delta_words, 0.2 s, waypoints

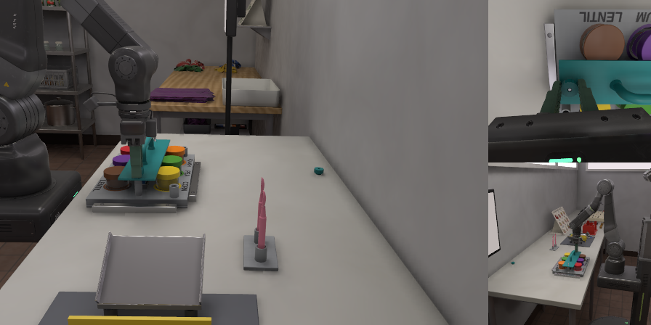R -224 323 851, 0 100 0, -15 0 99, 26. Base. Camera 1268, 1 33 94, 100 -4 0

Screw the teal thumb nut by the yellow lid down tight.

R up 1 cw 1 open 15 B500500500
